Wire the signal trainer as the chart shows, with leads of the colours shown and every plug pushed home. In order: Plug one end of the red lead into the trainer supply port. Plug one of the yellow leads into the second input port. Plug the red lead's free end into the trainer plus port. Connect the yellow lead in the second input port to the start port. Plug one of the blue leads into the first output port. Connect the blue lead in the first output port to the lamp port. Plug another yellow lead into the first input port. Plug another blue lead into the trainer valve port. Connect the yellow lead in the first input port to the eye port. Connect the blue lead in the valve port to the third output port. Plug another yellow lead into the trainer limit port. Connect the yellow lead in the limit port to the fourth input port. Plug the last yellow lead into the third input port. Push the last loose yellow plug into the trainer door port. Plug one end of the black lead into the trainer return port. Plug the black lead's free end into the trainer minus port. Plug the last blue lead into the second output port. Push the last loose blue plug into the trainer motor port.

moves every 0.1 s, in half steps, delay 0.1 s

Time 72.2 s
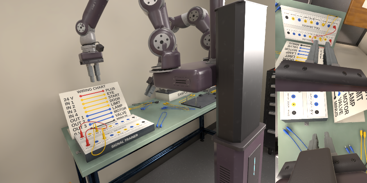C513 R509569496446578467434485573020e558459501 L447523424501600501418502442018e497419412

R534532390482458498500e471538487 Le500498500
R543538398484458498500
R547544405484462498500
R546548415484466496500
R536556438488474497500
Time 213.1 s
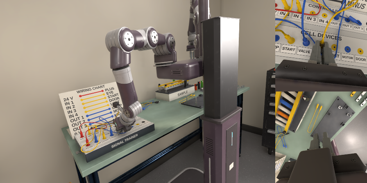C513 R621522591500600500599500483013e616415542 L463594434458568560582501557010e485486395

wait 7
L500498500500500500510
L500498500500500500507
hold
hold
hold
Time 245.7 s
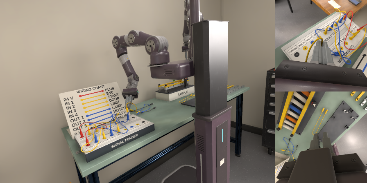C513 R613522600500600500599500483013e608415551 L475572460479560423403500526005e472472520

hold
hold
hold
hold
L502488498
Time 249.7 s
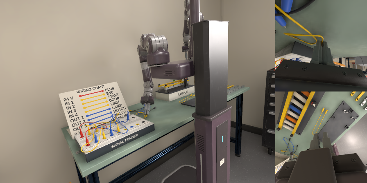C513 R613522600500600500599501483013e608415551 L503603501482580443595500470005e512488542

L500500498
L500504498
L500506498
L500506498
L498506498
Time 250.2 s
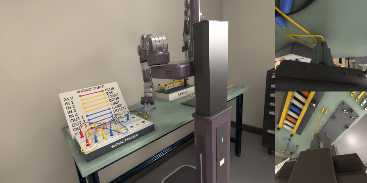C513 R613522600500600500599501483013e608415551 L503604500482580443595500470005e512489542

L498506498
L500506498
L500508498
L500508498
L500498498
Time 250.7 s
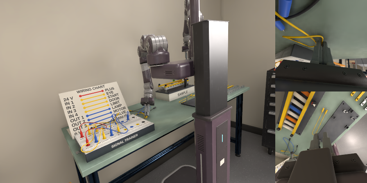C513 R613522600499600500599501483013e608415551 L503605501482580442595500470004e512491543

hold
hold
L500500496
hold
hold
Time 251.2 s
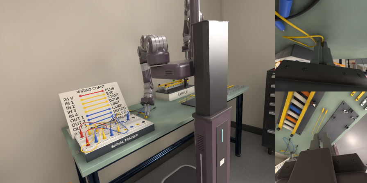C513 R613522600500600500599501483013e608415551 L503605501482580443595500470004e512490542

L500498496500500500515
hold
hold
L500496498
L500486498
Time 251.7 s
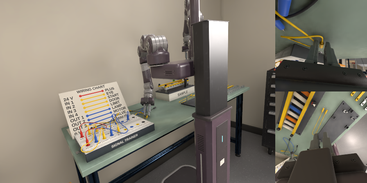C513 R613522600500600500599500483013e608415551 L503605500482580443595500470019e512490542

L500472496
L499456494496500502500
L497446488490500503500
L494454482482500504500
L494468478478500506500
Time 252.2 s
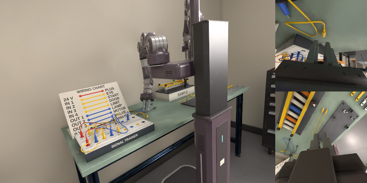C513 R613522600500600500599501483013e608415551 L502594499480576438595500469019e512482543

L497484484484500505500
hold
hold
hold
hold
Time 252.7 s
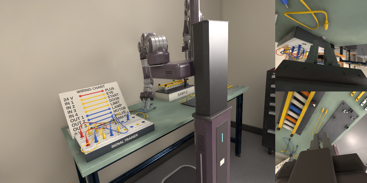C513 R613522600500600500599501483013e608415551 L502592497478571433595500469019e513483543

L498500496
L497500494
hold
hold
hold
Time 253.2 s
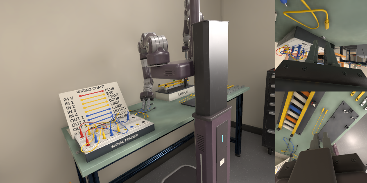C513 R613522600500600500599500483013e608415551 L502592497478571433595500469019e513483543

L502508502500494500500
L505518506500486500500
L509530507500478500500
L511536511500474500500
L509536507502478500500
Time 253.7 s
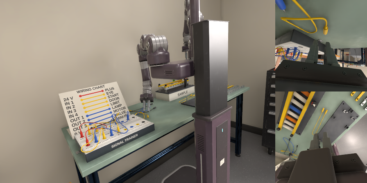C513 R613522600500600500599501483013e608415551 L503597498486570430598500481019e511487543

L504534504502486500500
L502524500
L502514498
L500506498
L500502498
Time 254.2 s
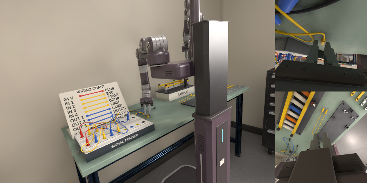C513 R613522600500600500599501483013e608415551 L504604499492570429599500490019e508494542

hold
hold
hold
L504502502
L509506505
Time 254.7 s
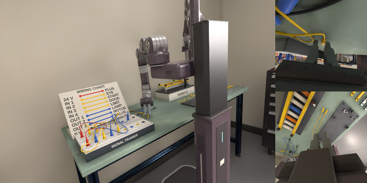C513 R613522600500600500599500483013e608415551 L505604500492571430599500490019e509495543

L507506505
hold
L500502498
L500500496500500498480
hold
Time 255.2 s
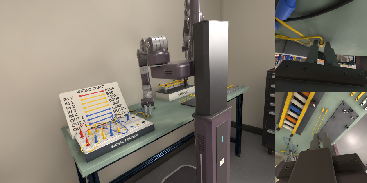C513 R613522600500600500599501483013e608415551 L506606501493570429599500490019e510496543

hold
hold
L500500498
hold
L500496498
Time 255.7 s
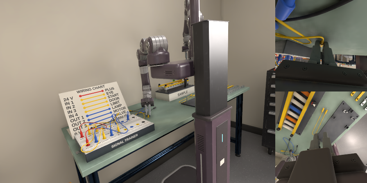C513 R613522600500600500599501483013e608415551 L506606501493570429599500490011e509496543

L498486496
L495470494
L493448493502500502500
L487432491502498502500
L469424495506498501500
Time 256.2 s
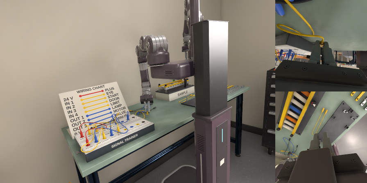C513 R613522600500600500599501483013e608415551 L504595500493572431599500490011e508485542

L454422498510496501500
L440426502514494503500
L430434505518494504500
L420438501523494506500
L411444496525494506500
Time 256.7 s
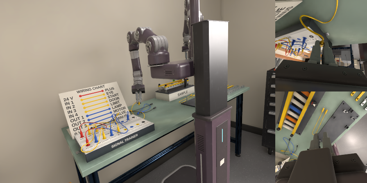C513 R613522600499600500599501483013e608415551 L490578501494581441600503495011e496465534

L404454487529494507500
L404468479531492507500
L407480471531492507500
L408490462531492507500
L413496450531492509500
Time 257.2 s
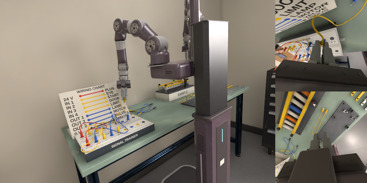C513 R613522600499600500599501483013e608415551 L466569496494594465600508503011e479448512

L418498439533490509500
L429498430535490507500
L439498423533492507500
L452496414533490507500
L463496405535490507500
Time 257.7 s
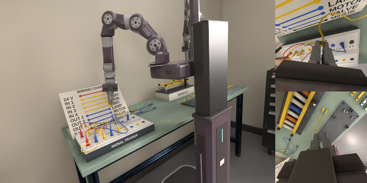C513 R613522600499600500599501483013e608415551 L445570476490599498598510516011e467445475

L479496400535490509500
L495496400533490507500
L509496405531490507500
L524498409531492505500
L538496410531492505500
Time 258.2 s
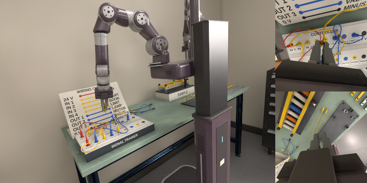C513 R613522600499600500599501483013e608415551 L445569451483594528596509528011e471447441

L550496413531492505500
L563496420529490505500
L572494427528492503500
L577490439526492504500
L580488448526494502500
